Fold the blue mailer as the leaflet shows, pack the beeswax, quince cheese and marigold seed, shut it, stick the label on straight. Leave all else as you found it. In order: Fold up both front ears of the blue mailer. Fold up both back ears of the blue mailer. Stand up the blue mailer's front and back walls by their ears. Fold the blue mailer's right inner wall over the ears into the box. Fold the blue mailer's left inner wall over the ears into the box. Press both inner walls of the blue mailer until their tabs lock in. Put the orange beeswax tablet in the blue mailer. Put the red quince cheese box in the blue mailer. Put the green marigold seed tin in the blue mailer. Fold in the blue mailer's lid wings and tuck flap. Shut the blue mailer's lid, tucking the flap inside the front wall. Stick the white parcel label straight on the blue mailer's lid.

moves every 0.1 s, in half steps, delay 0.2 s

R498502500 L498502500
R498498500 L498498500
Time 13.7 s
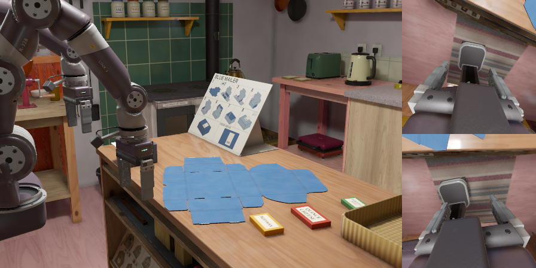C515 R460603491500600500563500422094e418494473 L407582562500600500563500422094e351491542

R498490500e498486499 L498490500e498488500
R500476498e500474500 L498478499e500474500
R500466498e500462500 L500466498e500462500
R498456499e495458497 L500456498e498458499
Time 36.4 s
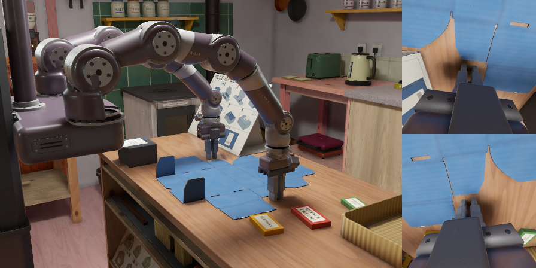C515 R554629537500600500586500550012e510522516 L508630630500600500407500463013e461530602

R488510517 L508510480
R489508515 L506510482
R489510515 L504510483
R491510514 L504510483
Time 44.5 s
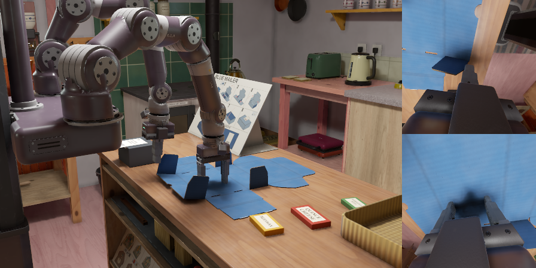C515 R509629564500600500590500544070e488511538 L463615582491600497411491456000e450491579

L558490527501500496500
L560500527501500494500
L559510525501500494500
L555520524503500495500
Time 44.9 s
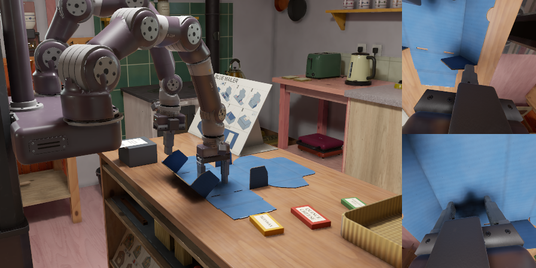C515 R509629564500600500590500544070e488511538 L473609586493600498410493456000e451489580

L553528522503500495500
L544532520
L528524512
L514514507501496496500
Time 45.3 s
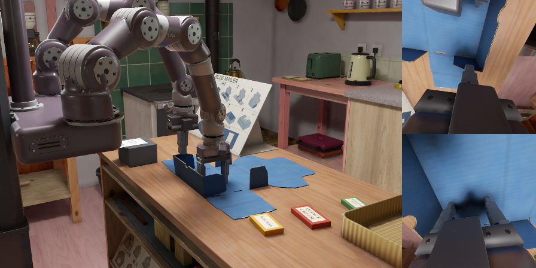C515 R509629564500600500590500544070e488511538 L484612591496600499410496456000e455494582

L505496505503482493500
L497476505503468495500
L495466503501462498500
L506470507501462496500
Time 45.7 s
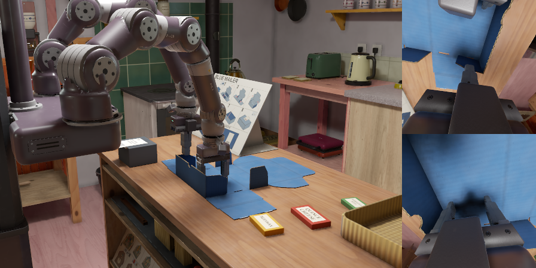C515 R509629564500600500590500544070e488512538 L486612592497600499413497451000e455495583

L526484514503462493500
L544496522503462493500
L554502526503462493500
L556504528500462492500
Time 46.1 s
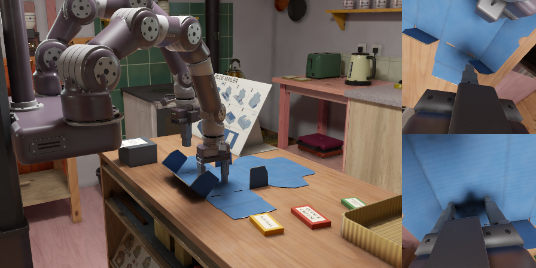C515 R509629564500600500590500544070e488511538 L487605594501600500430501429000e452490582

L558504529500464490500
L558504527502464489500
L558504527502462489500
L558504527500462490500
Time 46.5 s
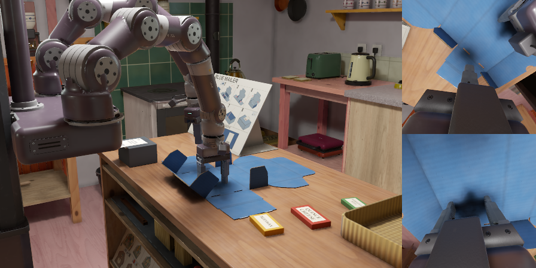C515 R509629564500600500590500544070e488511538 L499606600506600501453504412000e456494585

L556504528498464490500
L556504528498464490500
L556504528500464490500
L556504528499462488500
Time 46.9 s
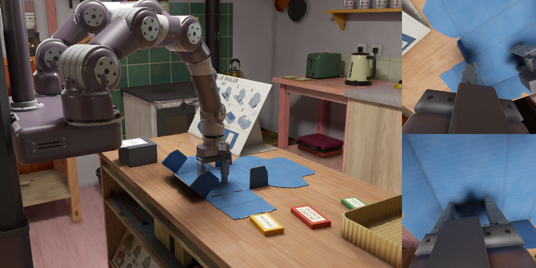C515 R509629564500600500590500544070e488511538 L511606606512599504480506402000e459500587

L556506528497462488500
L553512524495464489500
L544528520496464491500
L535544516494462493500
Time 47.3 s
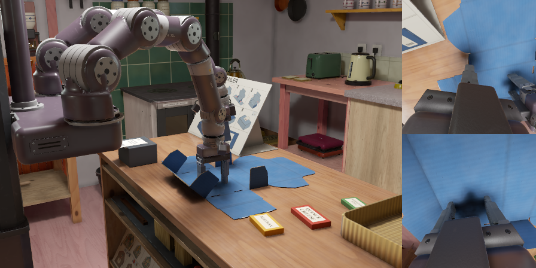C515 R509629564500600500590500544070e488511538 L523607612518598507508505400000e463507589

L525562510492462494500
L516566506493468496500
L507544503497480497500
hold
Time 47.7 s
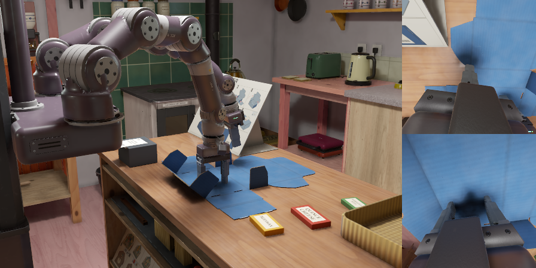C515 R509629564500600500590500544070e488511538 L531615615521598508536500407000e466520590

hold
hold
hold
hold
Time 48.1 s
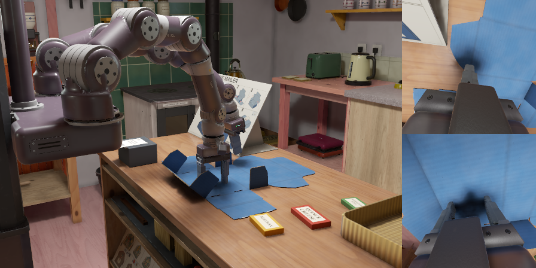C515 R509629564500600500590500544070e488511538 L532620616521597508544498410000e467525591

L504504501
L507506503
L505506503
hold
hold
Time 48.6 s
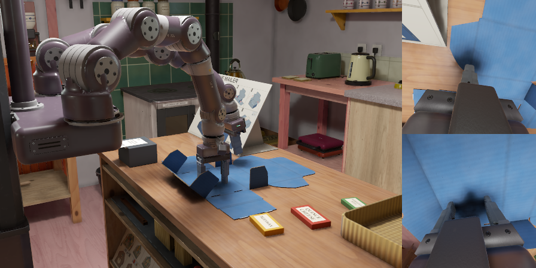C515 R509629564500600500590500544070e488511538 L532620616521597508544498410000e467526591

L488506495
L477506491
L475502490
L477494489
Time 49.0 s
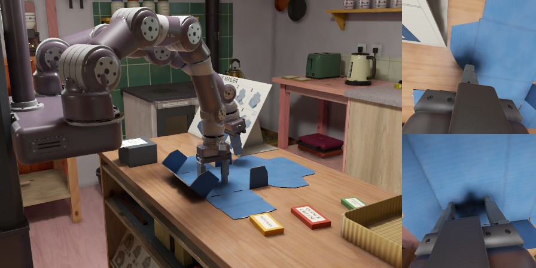C515 R509629564500600500590500544070e488511538 L532621616522597508544498410000e467525591

L481486488499500502500
L479484489
L476480487
L470476485
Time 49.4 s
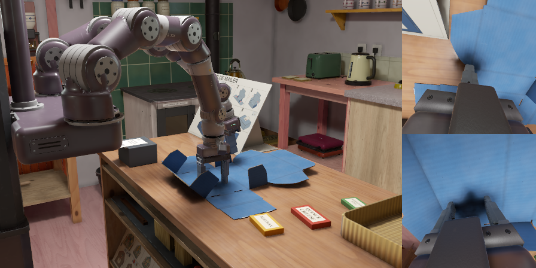C515 R509629564500600500590500544070e488511538 L527618614522597509544498410000e465518590

L460478479
L455482476
L453488474
L451496475497500505500
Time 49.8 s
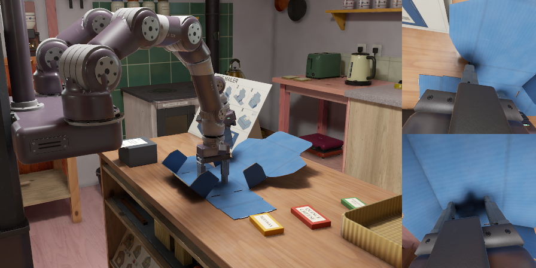C515 R509629564500600500590500544070e488511538 L523612611523597509544498410000e462509588

L449504475
L451510475497500505500
L453518474
L453522476
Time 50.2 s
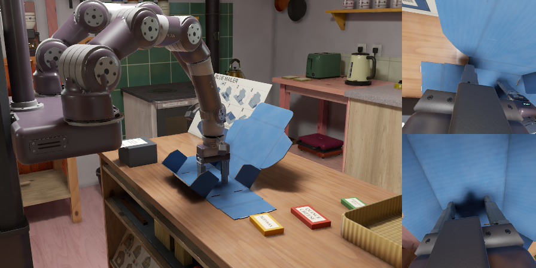C515 R509629564500600500590500544070e488511538 L513608606522597508544498410000e458500586

L456528478499500504500
L462532480
L478524487
L490514494
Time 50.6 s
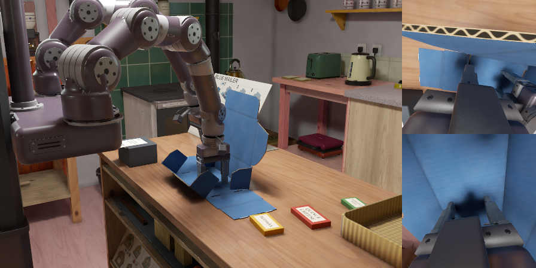C515 R509629564500600500590500544070e488511538 L504611601521597508544498410000e456497584

hold
hold
R492482492 L495516497
R481444482 L495520497
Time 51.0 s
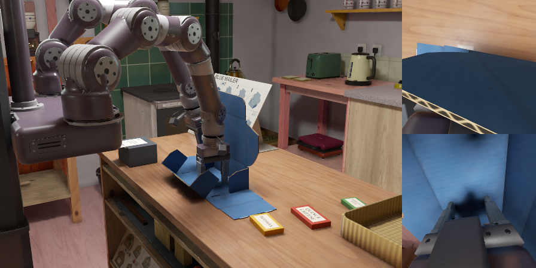C515 R509629564500600500590500544070e488511538 L501613600521597508544498410000e456497584

R467424465 L495522497
R454432445 L495524497
R455448431
R465464420
